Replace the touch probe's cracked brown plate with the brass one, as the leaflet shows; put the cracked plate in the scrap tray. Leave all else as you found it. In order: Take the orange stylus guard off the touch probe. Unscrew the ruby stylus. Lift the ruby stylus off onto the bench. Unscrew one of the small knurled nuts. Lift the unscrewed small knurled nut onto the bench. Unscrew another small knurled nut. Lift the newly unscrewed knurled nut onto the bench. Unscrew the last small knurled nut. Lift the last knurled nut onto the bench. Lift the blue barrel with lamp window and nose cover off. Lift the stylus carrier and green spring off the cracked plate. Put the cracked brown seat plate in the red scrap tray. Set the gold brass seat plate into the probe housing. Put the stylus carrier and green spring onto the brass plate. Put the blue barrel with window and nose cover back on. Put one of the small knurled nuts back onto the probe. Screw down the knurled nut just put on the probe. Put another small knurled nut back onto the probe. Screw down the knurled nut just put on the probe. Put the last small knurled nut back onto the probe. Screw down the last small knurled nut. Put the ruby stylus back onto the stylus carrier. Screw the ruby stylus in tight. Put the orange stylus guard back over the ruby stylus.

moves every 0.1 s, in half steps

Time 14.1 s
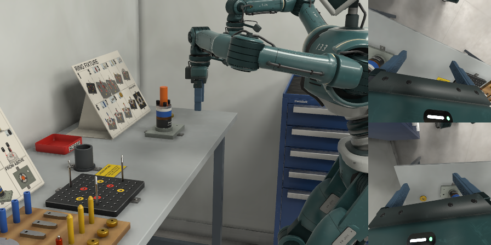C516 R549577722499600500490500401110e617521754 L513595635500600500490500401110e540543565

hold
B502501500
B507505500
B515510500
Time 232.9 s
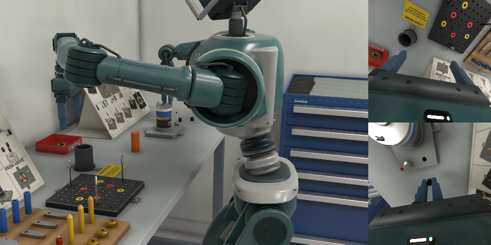C516 R484620727498600500403498523012e557554712 L421595586500600500490500400110e448543516

R483436443499408499500
R482438439499408499500
R482440439499410499500
R482442439500410500500
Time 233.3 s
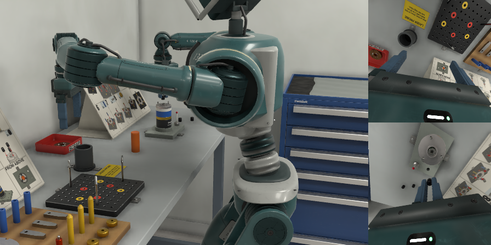C516 R481606715499600500410499457012e556554713 L421595586500600500490500400110e448543516

R482446439500410500500
R482454439499408499500
R486480449499408499500
R489510463499412499500
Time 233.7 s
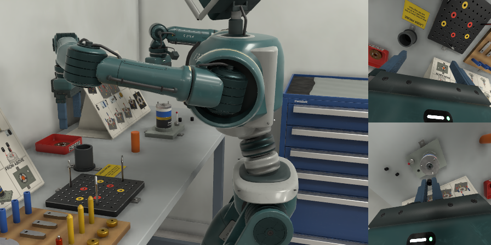C516 R477599703499600500456499410012e551554714 L421595586500600500490500400110e448543516

R495530480500434500500e494506503
R497536491500460500500e499508501
R499522499500482500500
R500508500
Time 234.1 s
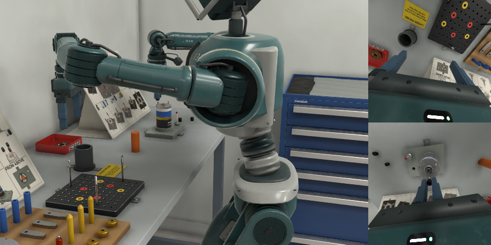C516 R477605701499600500482500402012e550556714 L421595586500600500490500400110e448543516

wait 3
R500502500
R501504499499500501500
R501508499
R500510500
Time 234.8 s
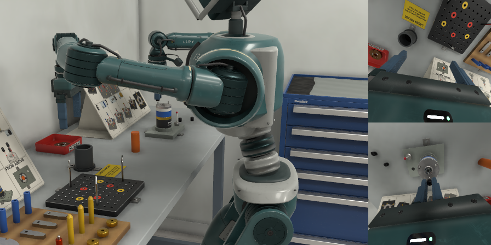C516 R477606701499600499481499402012e551555714 L421595586500600500490500400110e448543516

R500512500
R500514500
R500498500
hold
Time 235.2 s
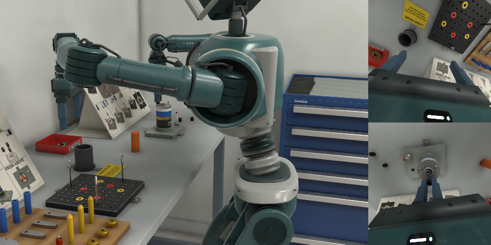C516 R477608701499600499481499402012e551555714 L421595587500600500490500400110e448543516

hold
hold
hold
hold
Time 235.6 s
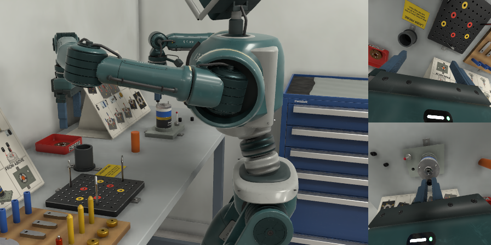C516 R477606701499600499481499402012e551555714 L421595586500600500490500400110e448543516

hold
R500500500
R500500500
R500506500
R500510500
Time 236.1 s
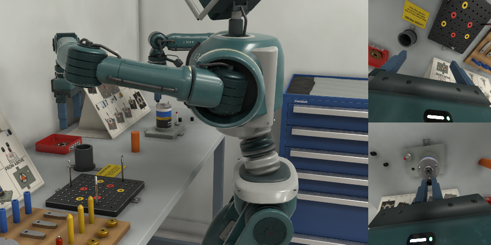C516 R477606701499600499481499402012e551555714 L421595586500600500490500400110e448543516

R500516500
R500516500
R500506500
hold
hold
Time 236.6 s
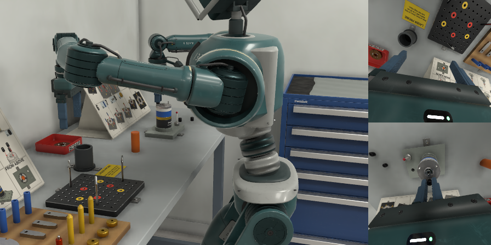C516 R477608701499600499481499402012e551555714 L421595586500600500490500400110e448543516

R499502499500546500500
R499504499501592501500
R500504500501612501500
R500504500500614500500
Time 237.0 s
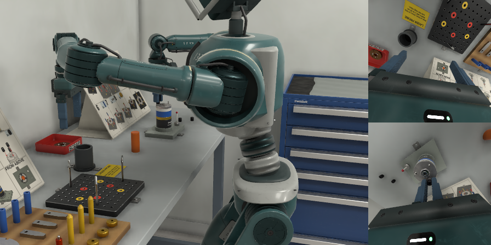C516 R477608701499600500435499424012e551555714 L421595586500600500490500400110e448543516

R500504500500614500500
R500504500500616500500
R500504500501614501500
R500504500501616501500e499504501
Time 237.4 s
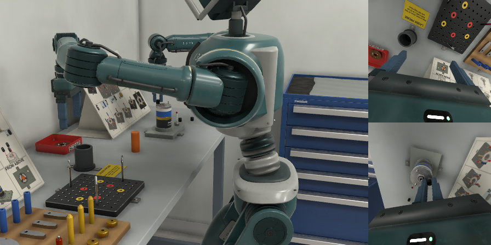C516 R477608701499600500400499497012e551554714 L421595586500600500490500400110e448543516

R500504500499616501500
R501504501499614501500
R501504501500614500500
R501504501500616500500
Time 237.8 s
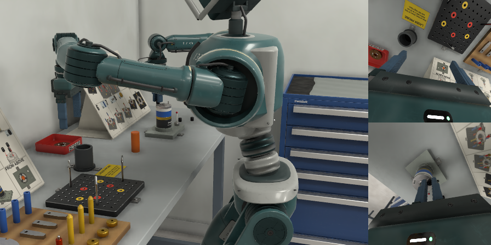C516 R477608701499600500430500571012e551555714 L421595586500600500490500400110e448543516

R501504501501616501500
R503504500500614500500e499506501
R503504500500614500500
R503504500500614500500
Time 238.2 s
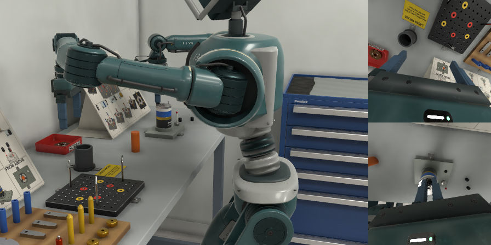C516 R477608701499600500506500600012e551555714 L421595586500600500490500400110e448543516

R503504500500614500500
R501504499500616500500
R501504499500616500500
R501504499500614500500
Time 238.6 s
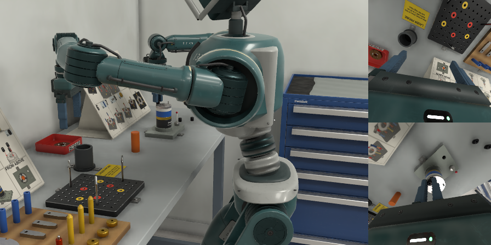C516 R477608701499600500578501563012e551555714 L421595586500600500490500400110e448543516

R501504499500614500500
R501504499500616500500
R501504499500616500500e499504501
R500504497500614500500
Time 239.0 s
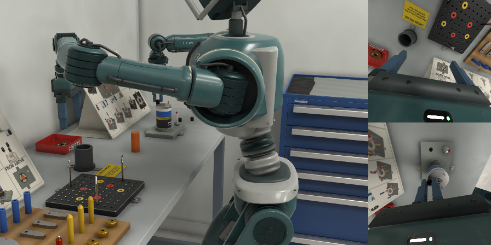C516 R477608701499600500599501485012e551555714 L421595586500600500490500400110e448543516

R500504497499614501500
R500504497499606501510
R500504497500568500500
R499504499500528500500
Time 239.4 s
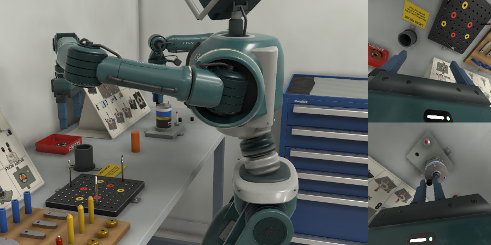C516 R477609701499600499567500425023e551554714 L421595586500600500490500400110e448543516

R500500500
R501498501500492500500
R501500501500454500500
R500500500500414500500
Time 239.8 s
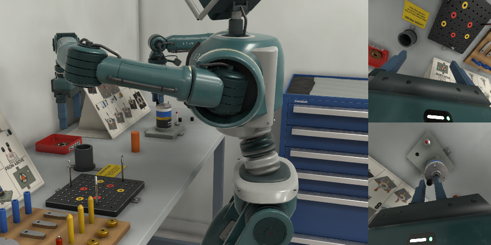C516 R477609701499600499574500433022e551554714 L421595586500600500490500400110e448543516

R500500500500392500500
R500500500499386499500e497508503
R499500501499388499500
R497500500500388500500
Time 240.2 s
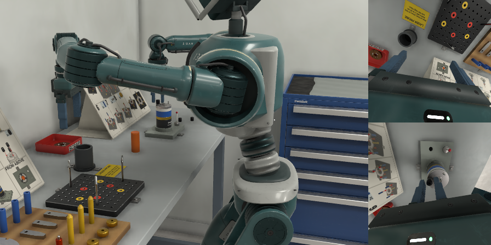C516 R477609701500600499600501507022e551555714 L421595586500600500490500400110e448543516

R500500500500388500500
R500500500500388500500
R500500500500388500500
R500500500500388500500
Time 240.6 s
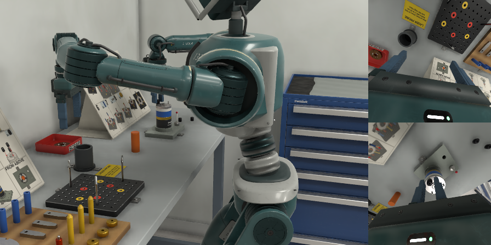C516 R477609701500600500563501578022e550555714 L421595586500600500490500400110e448543516

R500500500500386500500
R500500500500386500500
R500500500500388500500e499506501
R500500500500388500500
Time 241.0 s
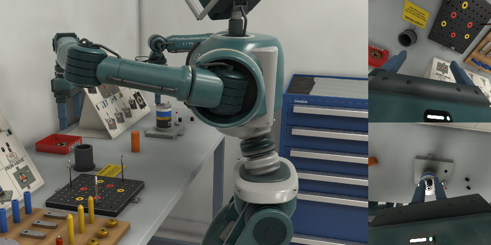C516 R477609701499600500486500599022e551555714 L421595586500600500490500400110e448543516

R500500500500388500500
R500500500501388499500
R500500500500386500500
R500500500499388499500
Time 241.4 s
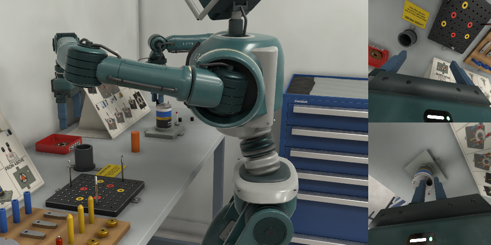C516 R477609701499600500418499557022e551555714 L421595586500600500490500400110e448543516

R500500500499388499500
R500500500501388499500
R500500500500388500500e499506501
R500500500500388500500
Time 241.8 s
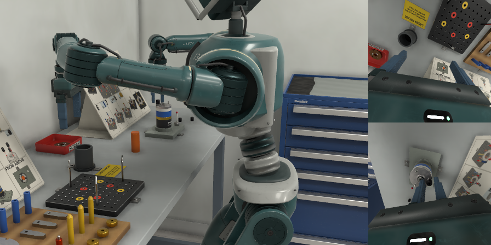C516 R477609701499600500402499478022e551555714 L421595586500600500490500400110e448543516

R500500500500386500500
R500502500501386499500
R500500500500388497500
R500500500499396499500
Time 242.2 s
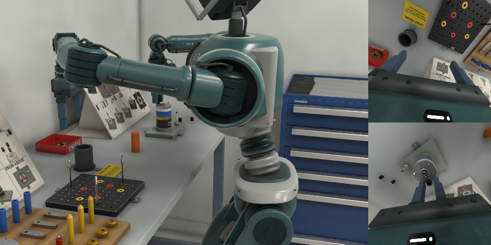C516 R477609701499600500450499414022e551555714 L421595586500600500490500400110e448543516

R500500500500434500500
R500500500500474500500
hold
hold
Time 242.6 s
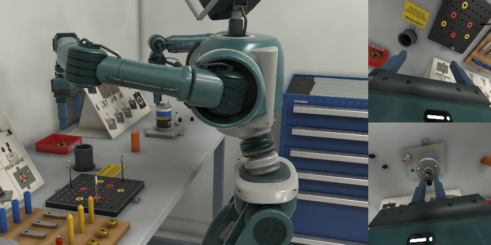C516 R477609701499600499478499402022e551555714 L421595586500600500490500400110e448543516

R500500500500502500478
hold
hold
hold
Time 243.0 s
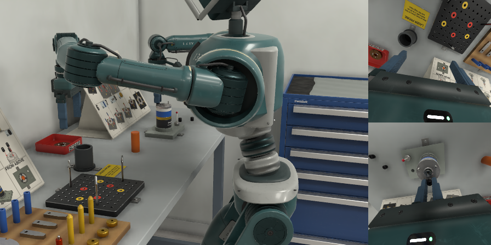C516 R477609701499600499477499403013e551555714 L421595586500600500490500400110e448543516

R500500500500506500500
R500500500500546500500
R500498500500588500500
R500498500500608500500e499504501
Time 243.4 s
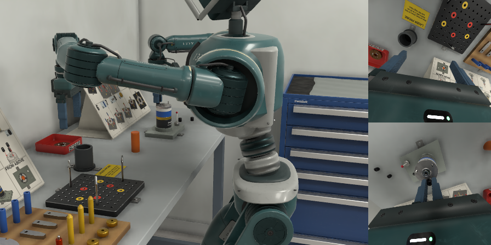C516 R477609701499600499448499415012e551554714 L421595586500600500490500400110e448543516

R500498500501612501500
R500498500501614501500
R500498500500614500500
R499498499500614500500
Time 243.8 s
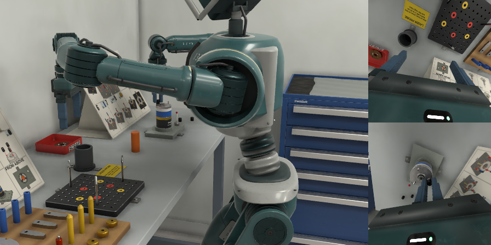C516 R477609701499600499402499481012e551555714 L421595586500600500490500400110e448543516

R499498499500612500500
R499498499500612500500e500506503
R499498499500614500500
R499498499500614500500
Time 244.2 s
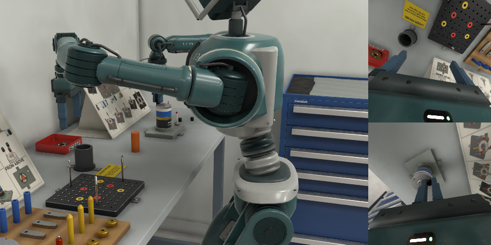C516 R477609701499600499420500559012e551555714 L421595586500600500490500400110e448543516

R499498499500614500500
R499498499500614500500
R499498499500612500500
R499498499501612501500
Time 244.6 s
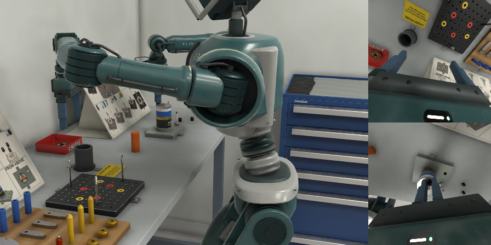C516 R477609701500600499490501599012e551555714 L421595586500600500490500400110e448543516

R499498499501614501500
R499498499500614500500e499504501
R499498499500614500500
R499498499500614500500
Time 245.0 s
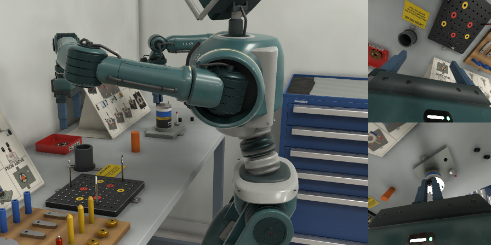C516 R477609701499600499566501575012e551555714 L421595586500600500490500400110e448543516

R499498499500612500500
R500498500501614501500
R500498500501614501500
R500498500500614500500
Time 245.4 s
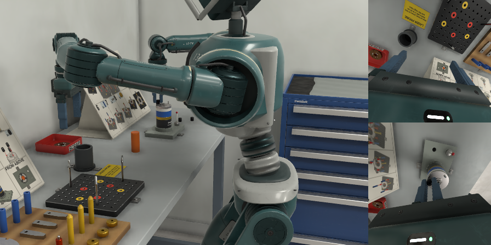C516 R477609701499600499600501502012e551554714 L421595586500600500490500400110e448543516

R500498500500614500500e499506501
R500498500500612500500
R500498500500604500510
R500498500500568500500
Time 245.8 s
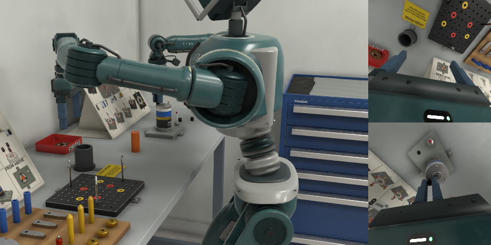C516 R477609701499600499570500429013e551555714 L421595586500600500490500400110e448543516

R500498500500526500500
hold
R500502500500492500500
R500500500500454500500
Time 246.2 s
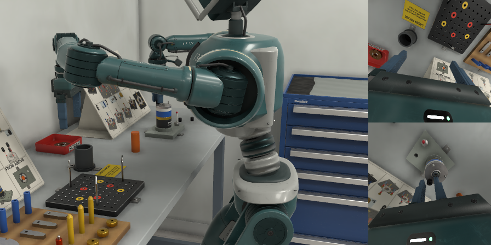C516 R477609701499600499563500423022e551555714 L421595586500600500490500400110e448543516

R500500500500414500500
R500500500500392500500
R500500500500388500500
R500500500500388500500
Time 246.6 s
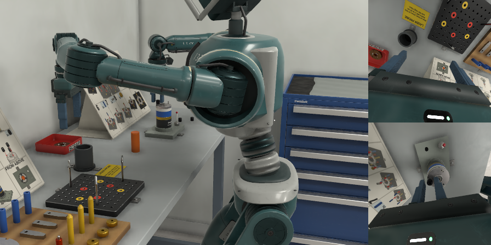C516 R477609701499600499598501482022e551554714 L421595586500600500490500400110e448543516

R500500500500386500500e497508503
R500500500500388500500
R500500500500388500500
R500502500500388500500
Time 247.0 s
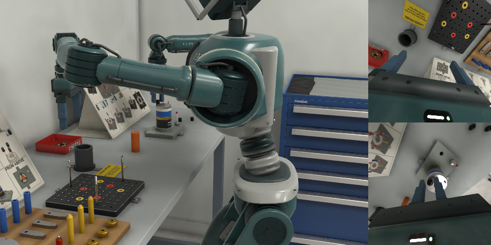C516 R477609701499600499580501560022e551555714 L421595586500600500490500400110e448543516

R500500500500386500500
R500498500500388500500
R500500500500388500500
R500500500500388500500
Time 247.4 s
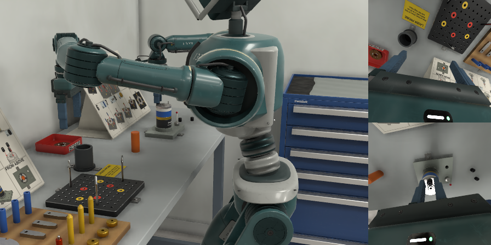C516 R477609701499600499510501599022e551555714 L421595586500600500490500400110e448543516

R500500500500388500500
R500500500500388500500e501504501
R500500500500388500500
R500500500500386500500
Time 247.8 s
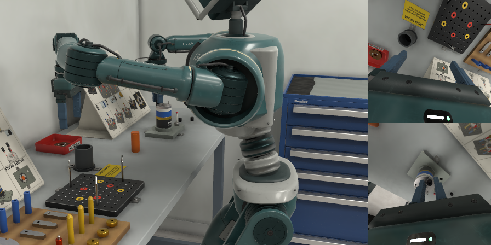C516 R477609701499600499434500575022e551555714 L421595586500600500490500400110e448543516

R500500500500386500500
R500500500500388500500
R500500500500388500500
R500500500500386500500
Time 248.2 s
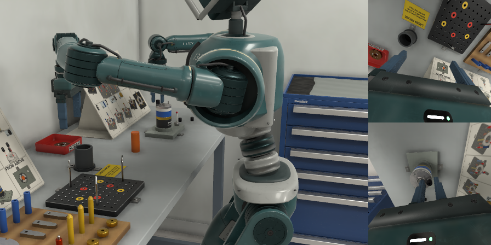C516 R477609701499600500400499503022e551554714 L421595586500600500490500400110e448543516

R500500500500386500500e499506501
R500500500501388499500
R500498500501388499500
R500500500499388499500
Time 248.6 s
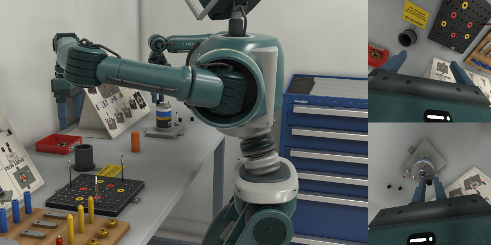C516 R477609701499600500431499428022e551555714 L421595586500600500490500400110e448543516

R500500500499396499500
R500500500500434500500
R500500500500474500500
hold
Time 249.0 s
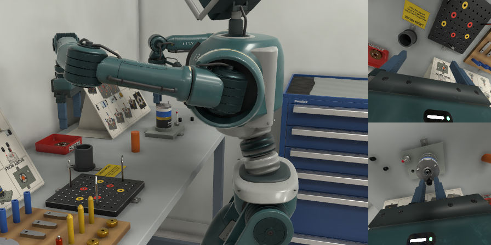C516 R477609701499600499474499403022e551555714 L421595586500600500490500400110e448543516

hold
R500500500500502500478
hold
hold
